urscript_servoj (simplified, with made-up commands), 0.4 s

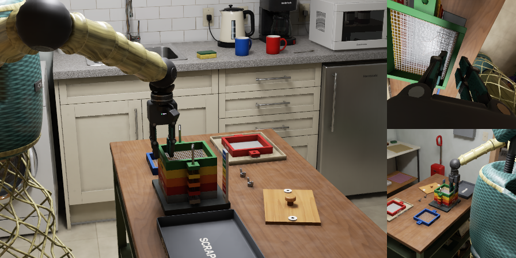R joints 116 42 54 121 99 66 -39, 619 -146 161, -1 0 -100, -94 -34 1, 30. Torso joints 681. Base. Camera 900 -1758 771, -11 94 -32, 99 11 -2
servoj([2.0309, 0.7310, 0.9379, 2.1109, 1.7290, 1.1451, -0.6816])
rq_move(187)
set_torso([0.681])
set_base([0.000, 0.000, 0.0000])

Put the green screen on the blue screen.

servoj([2.0207, 0.7294, 0.9272, 2.1153, 1.7035, 1.1278, -0.6690])
rq_move(255)
set_base([0.000, 0.000, -0.0001])
